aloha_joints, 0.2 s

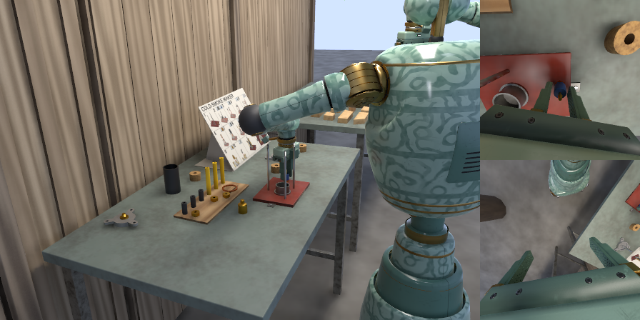R joints 129 44 -91 115 -103 124 -150, 372 -177 417, 0 0 -100, 0 100 0, 110. L joints 58 60 -78 108 92 -91 -72, 407 306 38, 0 0 -100, 53 -85 0, 31. Torso joints 352. Base. Camera -925 875 654, 90 -26 -36, -29 -96 -4
[1.020, 1.050, -1.359, 1.892, 1.608, -1.582, -1.248, 0.28, 2.246, 0.770, -1.587, 2.000, -1.791, 2.162, -2.624, 1.00, 0.352, 0.000, 0.000, 0.000]

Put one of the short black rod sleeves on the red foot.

[1.054, 1.070, -1.352, 1.929, 1.657, -1.628, -1.222, 0.28, 2.246, 0.771, -1.587, 2.000, -1.791, 2.162, -2.624, 1.00, 0.352, 0.000, 0.000, 0.000]
